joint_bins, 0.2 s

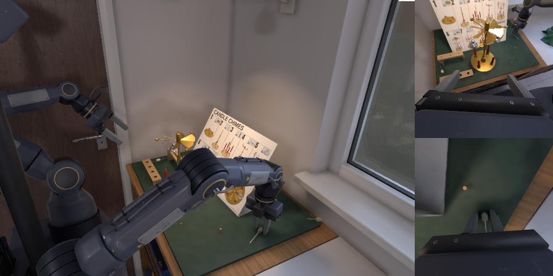R joints -10 62 -1 57 -21 66 -5, 623 -113 26, 0 0 -100, 42 -91 0, 27. L joints 6 -48 -11 131 3 55 -46, 264 282 283, 67 -25 -70, -36 -93 0, 110. Torso joints 498. Base. Camera 133 -667 717, 40 80 -44, 90 -44 2

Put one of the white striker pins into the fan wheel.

128 128 128 128 128 128 128 19 128 128 128 128 128 128 128 255 128 128 128 128
